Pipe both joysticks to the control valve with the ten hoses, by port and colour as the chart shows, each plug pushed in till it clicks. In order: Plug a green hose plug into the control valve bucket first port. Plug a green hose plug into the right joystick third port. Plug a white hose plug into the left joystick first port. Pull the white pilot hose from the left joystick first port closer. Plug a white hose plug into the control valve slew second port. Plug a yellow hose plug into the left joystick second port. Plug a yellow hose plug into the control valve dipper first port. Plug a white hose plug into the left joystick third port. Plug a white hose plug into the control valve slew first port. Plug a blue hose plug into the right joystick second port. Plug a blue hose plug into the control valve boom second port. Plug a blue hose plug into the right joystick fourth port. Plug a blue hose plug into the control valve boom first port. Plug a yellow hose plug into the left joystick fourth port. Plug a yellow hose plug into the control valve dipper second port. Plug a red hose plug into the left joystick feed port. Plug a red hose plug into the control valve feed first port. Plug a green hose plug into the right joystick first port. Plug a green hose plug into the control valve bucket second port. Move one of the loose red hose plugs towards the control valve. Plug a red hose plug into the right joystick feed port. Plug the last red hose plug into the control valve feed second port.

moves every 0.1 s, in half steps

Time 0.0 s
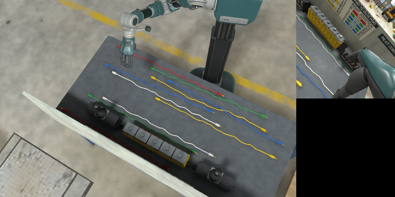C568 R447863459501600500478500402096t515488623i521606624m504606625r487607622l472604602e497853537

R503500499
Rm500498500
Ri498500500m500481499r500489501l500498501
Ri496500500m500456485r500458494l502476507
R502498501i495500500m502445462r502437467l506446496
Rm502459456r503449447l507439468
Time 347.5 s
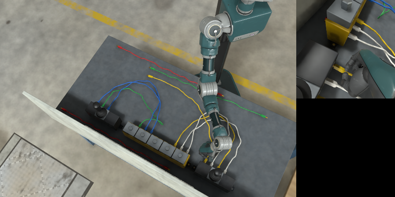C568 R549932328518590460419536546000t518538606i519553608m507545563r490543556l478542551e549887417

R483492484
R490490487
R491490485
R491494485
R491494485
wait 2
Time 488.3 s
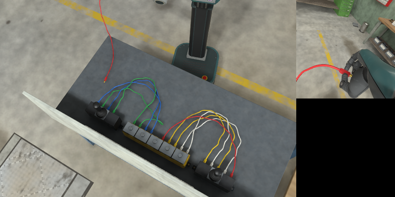C568 R409888611475597493475500597001t518535606i519557608m507545563r490543556l478541551e488898595

B510514508
B514520511
B519526514
B522531516
B525536518
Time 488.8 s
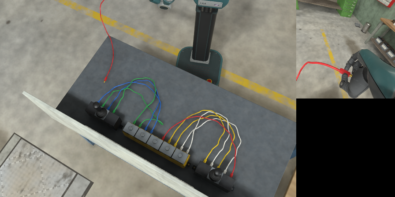C568 R416888594476597492471500596001t518535606i519557608m507545563r490543556l478541551e496898581

B528540521
B531544523
B534548526
B536551527
B538554529
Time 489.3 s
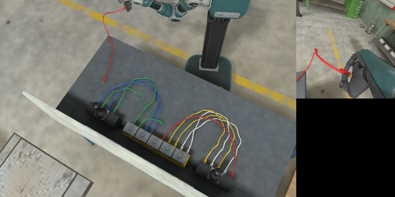C568 R434888560476597490462500593001t518535606i519557608m507545563r490543556l478541551e514898555

B539557530
B541559531
B542560531
B542561532
B542562532
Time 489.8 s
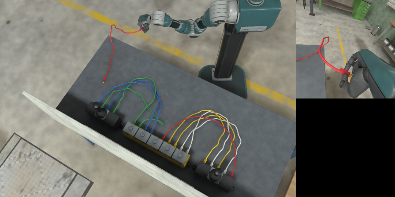C568 R461888518478597488452500588001t518535606i519557608m507545563r490543556l478541551e541898522

B542561532
B542560532
B540559532
B539557530
B538554528
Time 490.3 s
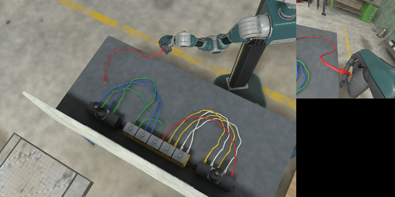C568 R493888479479597485442500582001t518535606i519557608m507545563r490543556l478541551e572898493

B536551527
B533548526
B531544524
B528540521
B525536518
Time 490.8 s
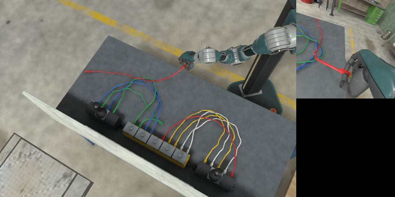C568 R522888451481597484435500576001t518535606i519557608m507545563r490543556l478541551e599898472

B522531516
B518525513
B514519511
B510514508
B507509505
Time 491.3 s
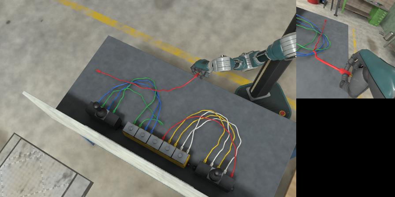C568 R537888438481597483431500573001t518535606i519557608m507545563r490543556l478541551e613898463

hold
hold
hold
hold
hold
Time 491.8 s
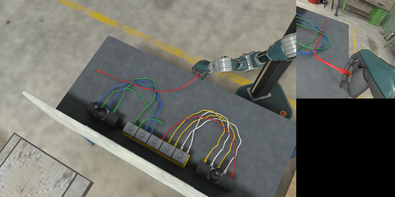C568 R538888438482597482431500573001t518535606i519557608m507545563r490543556l478541551e614898462

hold
hold
hold
R509512495500506500500
R516526487500512500500
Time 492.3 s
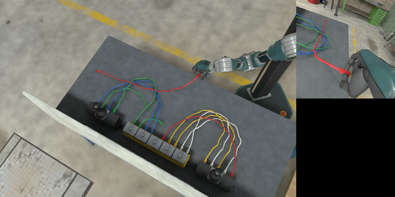C568 R538888438481597482431500573001t518535606i519557608m507545563r490543556l478541551e615899462

R525546478500518500500
R529558473499520502500
R532568470499522502500
R532572470500522500500e546518478
R532576470500522500500e544516477
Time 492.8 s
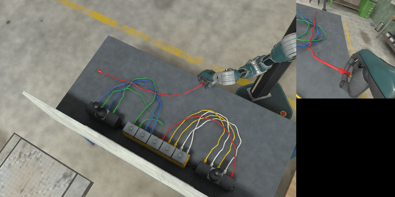C568 R546905431478597486447500585001t518535606i519557608m507545563r490543556l478541551e627904456

R531576472500522500500e546514474
R531576472500522500500e543512470
R531576474500522500500
R527576477500522500500
R525576478500522500500
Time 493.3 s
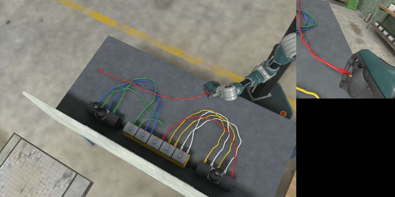C568 R553926424476597491465500594001t518535606i519557608m507545563r490543556l478541551e639907449

R520570483499522502500
R516562487498520499500e513502475
R509544493498518499500
R505528498500514500500
R502512501500508500500
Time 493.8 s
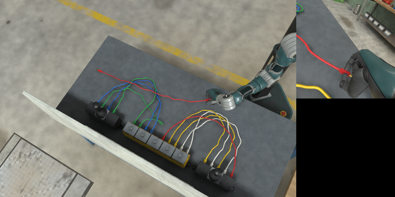C568 R557940421475597495482500598001t518535606i519557608m507545563r490543556l478541551e643908442

R502502501500504500500
hold
hold
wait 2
R498500504
hold
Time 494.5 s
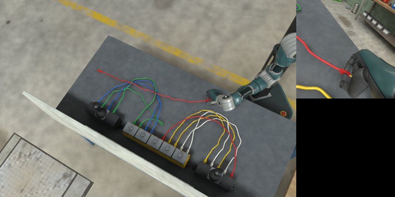C568 R557941421475597496484500599001t518535606i519557608m507545563r490543556l478541551e643908441

R500498504
hold
hold
hold
R502502501
R503504499
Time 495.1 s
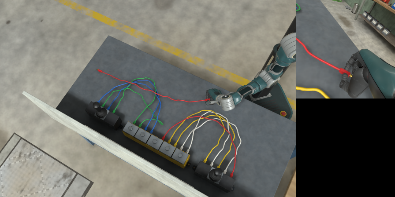C568 R556941422475597496484500599001t518535606i519557608m507545563r490543556l478541551e643908442

R503506499
R503506499
R502506501
R502506501
R502506501
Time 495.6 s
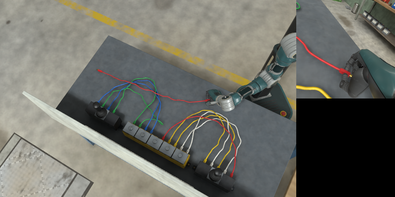C568 R556943421475597496484500599001t518535606i519557608m507545563r490543556l478541551e643908442

R502506501
R502506501
R502506501
R502506501499500502500
R502498501500500500500
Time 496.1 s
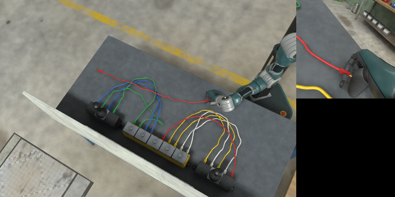C568 R556944421474597496484500599001t518534606i519557608m507545563r490543556l478541551e643908442

R502498501
hold
hold
hold
hold
R500498500499500502500t503520489i505480483
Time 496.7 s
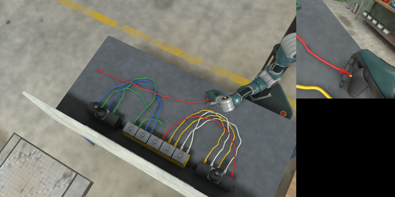C568 R556944421475597496484500599001t518534606i519557608m507545563r490543556l478541551e643908441

Rt501509496i502489493
R502498501t500499500i501500500
Ri500501500
R502494501t500498500i500502500
R501492503t500498500i499502499
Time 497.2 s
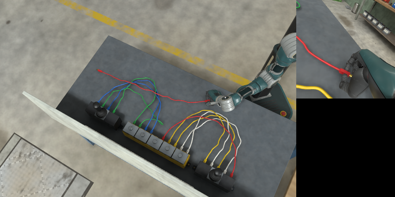C568 R556943421474597496484500599003t518533607i519558608m507545563r490543556l478541551e643908441

R502484501t500496500i500504500
R502478501t499493501i499508500m500499505r500500503l500499501
R502482501t499495500m500498507r500499504l500498505
Rt500498500m499499509r500498507l500499504
Rt500501499l500499503
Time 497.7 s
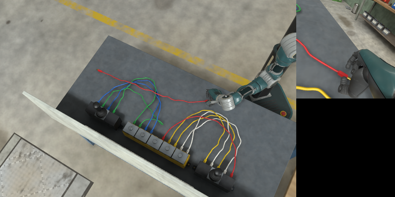C568 R556940421474596496484500599013t517526607i518566608m507543570r490542560l478540555e643908441

Rm500501504r500500503l500500502
R502496501r500500502
R502484501500504500500r500500502l501500502
R499468502500508500500m500500501
R492452503500512500500l501500502
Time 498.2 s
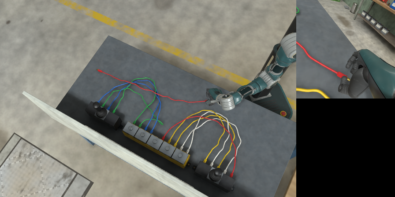C568 R556937421474596496486500599013t517527606i518566608m507544574r490541565l479539558e642908440

R484444506500516500500r500499501e467494464
R474444511500518500500e468490443
R466448514500516500500l500500501e468486428
R459454515500516500500e463482424
R456460516500516500500e457476428
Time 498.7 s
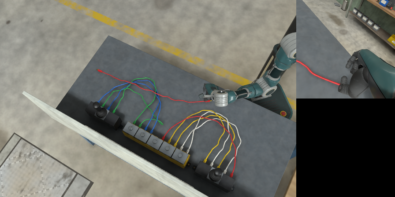C568 R548923424474597500501500600013t517527606i518567608m506544574r490540566l479539559e634905425

R454462515500516500500e453472437
R459468515500512500500e456474451
R476480511e470484472
R493492506502502501500
hold
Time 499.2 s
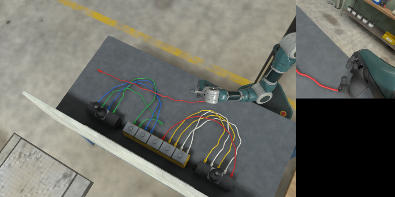C568 R539917427474597502509500600013t517527606i518567608m506544574r490540566l479539560e626900415

hold
hold
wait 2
R504500502
hold
hold
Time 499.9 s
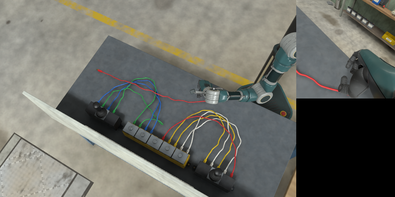C568 R540917427474597503509500600013t517527606i518567608m506544574r490540566l479539560e626900415

hold
B499499500
B497496500
B493490500
B489485500
B485479500
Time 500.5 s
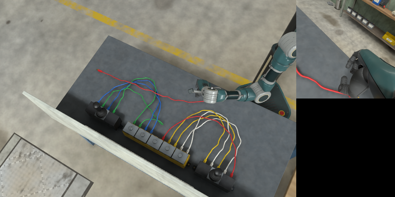C568 R537917427474597503509500600013t517527606i518567608m506544574r490540566l479539560e622900416

B482475499
B479470499
B476467499
B473463500
B471459500
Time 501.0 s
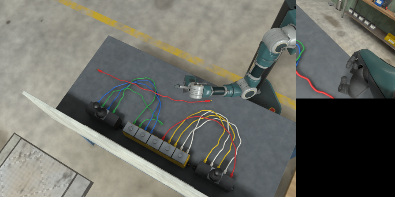C568 R517917436474597503510500600013t517527606i518567608m506544574r490540566l479539560e604900424

B469456500
B466453499
B464451499
B463449499
B463448499
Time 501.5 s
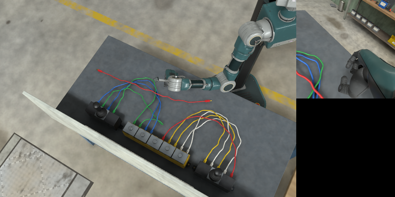C568 R488917447474597503510500600013t517527606i518567608m506544574r490540566l479539560e575900435

B463447499
B462447500
B462448500
B463448500
B464449499
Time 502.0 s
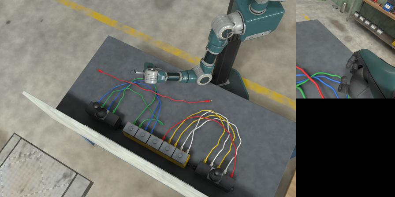C568 R456917460474597503510500600013t517527606i518567608m506544574r490540566l479539560e543900448

B465451499
B466454499
B468457500
B471459500
B474463499
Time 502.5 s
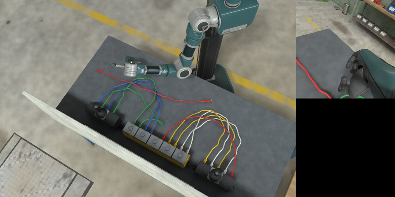C568 R428917472474597503510500599013t517527606i518567608m506544574r490540566l479539560e515900459

B476467499
B479471500
B483475500
B486481500
B489486500
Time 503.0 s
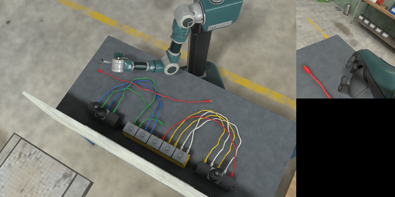C568 R411917479474597503510500599013t517527606i518567608m506544574r490540566l479539560e498900466

B493491500
B497495500
hold
hold
hold
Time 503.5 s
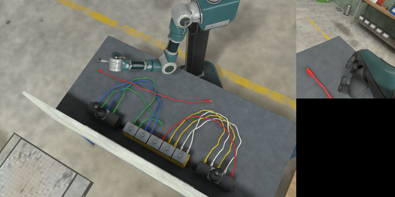C568 R408917480474597503510500599013t517527606i518567608m506544574r490540566l479539560e495900467

hold
hold
R488506502500506500500e485488479
R471512501500514500500e471474460
R452520501500520500500e453460447
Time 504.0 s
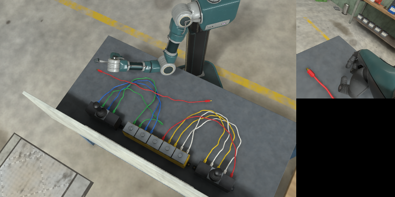C568 R405918480475597504515500599013t517527606i518567608m506544574r490540566l479539560e492898463

R441528501500522500500e437454458
R439536500500524500500
R443542502499524502500
R454550502499524502500
R470554500499522502500
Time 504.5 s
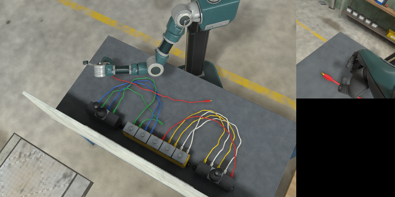C568 R390929480476597510536499593013t517527606i518567608m506544574r490540566l479539560e476887458

R485546500499520502500
R496532500498516499500
R502516501498508499500
R504504502
hold
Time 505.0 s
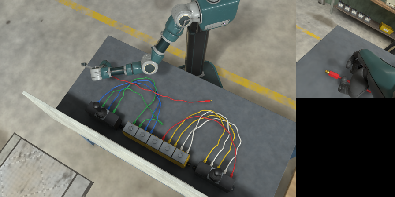C568 R388937479477597512546500589013t517527606i518567608m506544574r490540566l479539560e470884459

hold
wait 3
R503496503
hold
hold
hold
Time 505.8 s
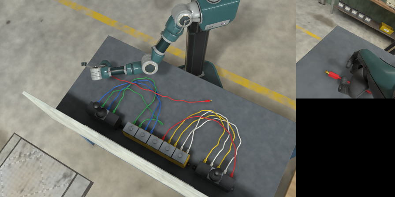C568 R388937480477597512546500589013t517527606i518567608m506544574r490540566l479539560e470884459

R488504502
R476508501
R471514501499498502500
R480520500
R491524501500498500500
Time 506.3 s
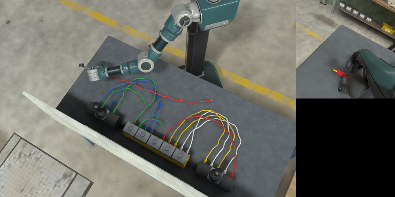C568 R383940479477597512546500589013t517527606i518567608m506544574r490540566l479539560e464880462

R497522501500498500500
R500514500
R502502501
hold
hold
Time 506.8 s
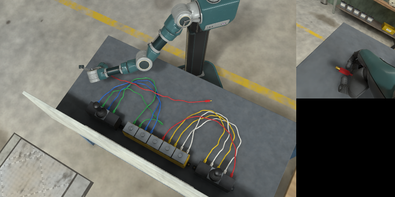C568 R382943479477597512545500589013t517527606i518567608m506544574r490540566l479539560e462879463

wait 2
R504500502
R504502502
R503504503500498500500
R503502503
R504504502
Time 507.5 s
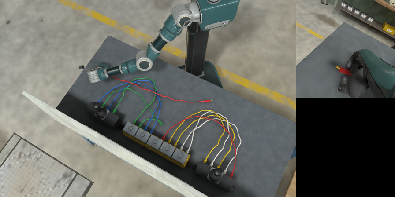C568 R382944479477597511544500590013t517527606i518567608m506544574r490540566l479539560e462879463

R504504502
R503504503
R504504502
R504498502
hold
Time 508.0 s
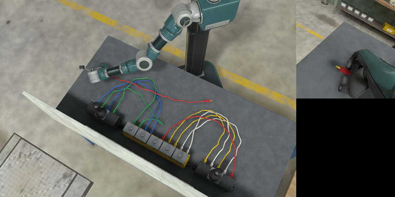C568 R382945479477597511544500590013t517528606i518566608m506544574r490540566l479539560e462879463

Rt500500501i499500500
hold
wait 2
R502498501t500503500i500497500
Rt500505500i501495500
R504498502499502502500
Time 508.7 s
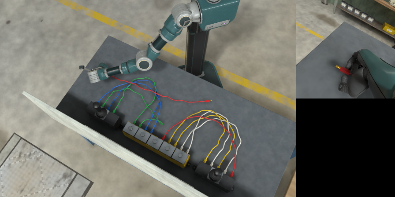C568 R382945479477597511544500590008t517531606i518563608m506544574r490540566l479539560e462879463

R503496503497502503500i501495500
R504496502497500503500i500495500
Rt500501500i500495500
R504500502t500499500i500499500
Rt501508495i502492495m500500498r500500499l500500499
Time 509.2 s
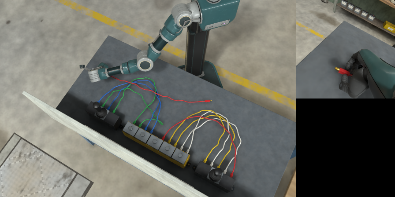C568 R382945479475596510545502589004t517532607i518559608m506544574r490540566l479539560e463880463

Rt502517490i503485489m500500497r500500497l500500497
Rt503523486i504480485m500500497
Ri504481487m500500497r500500497l501501497
Rt503523486i503479487m500500497r500500497l501501498
Rm500500497r500500497l501501498
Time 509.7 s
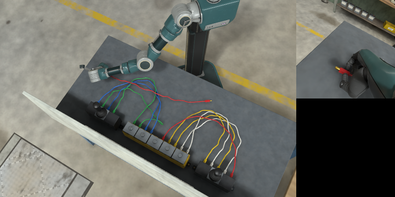C568 R382945479475596510545502589001t518535606i519557607m507544569r490540562l479540555e463880463

Ri505479486m500500497r500500497l500500498
Rm500500497r500500497l500500498
hold
R504498502t503522485m500500497r500501498l500501498
R504492502
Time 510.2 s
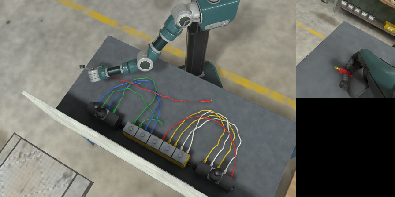C568 R382944479475596510545502589000t518535606i518557608m507544565r490540558l479541552e463880463

R504484502500498500500
R504468500503490499500i505479484m500501498r499501499l500501499
R508454497503482499500
R513440490505474498500
R521432481507468499500r500501499
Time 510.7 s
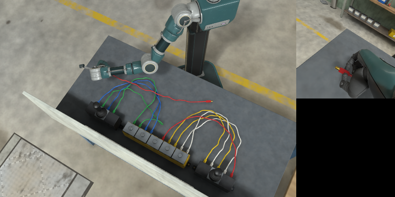C568 R383935478475597509533500594001t518535606i519557608m507545562r490541557l478542551e470884460

R533434464507464499500
R543446449507464499500
R550462439507464499500
R554474434507464499500
R555482432507464499500
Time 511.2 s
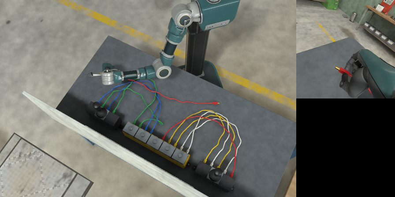C568 R394922464474596506500494600001t518535606i519557608m507545562r490542556l478542551e487892456

R555488432506464500500
R555492432508464501500
R555496432508466501500
R555498432506466502500
R555498432506464502500
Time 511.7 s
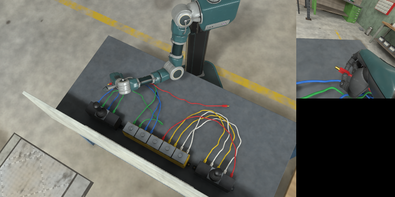C568 R409920445471596504469487594001t518535606i519557608m507545562r490542556l478542551e504897455

R555500432506464502500
R553500431506464502500
R556500430506464502500
R554502429505464504500
R545514430505464504500
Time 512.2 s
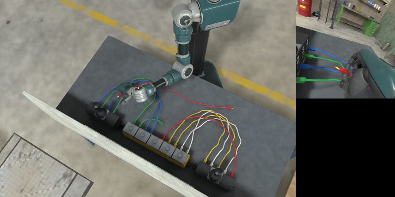C568 R423921426468595499440481578001t518535606i519557608m507545562r490542556l478542551e518899458

R533526432505464504500
R518538442505464504500
R503540458504466506500
R496534474502470505500
R493524486503474503500
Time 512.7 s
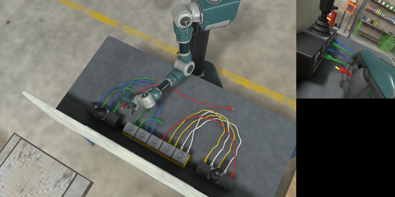C568 R427930412465594492419474553001t518535606i519557608m507545562r490542556l478542551e520902463

R495512496501484503500
hold
hold
hold
R494500489502498496500
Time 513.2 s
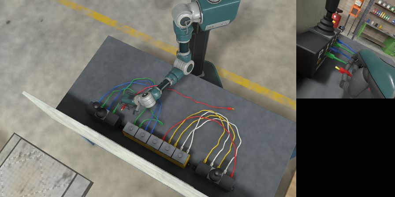C568 R426932411465593491417474549001t518535606i519557608m507545562r490542556l478542551e520903466

R484502476502494494500
R479504467502494496500
R481504468501498498500
R484500471
R487498479
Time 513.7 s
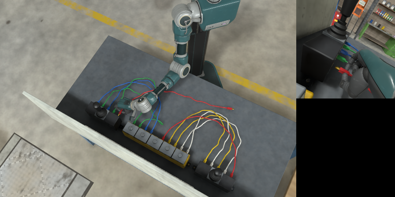C568 R421933402468594491415475546001t518535606i519557608m507545562r490542556l478542551e514900459

R493498486
R494496489
R495496491
R495498491
R495498491
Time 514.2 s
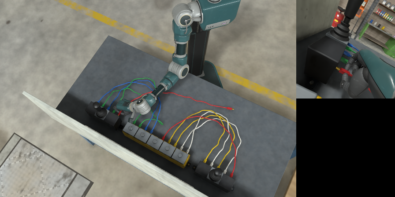C568 R420933401468594492415475546001t517535606i518557608m507545562r490542556l478542551e511898457

Rt503521486i505478483r500501499
hold
hold
R500498500
R504498506
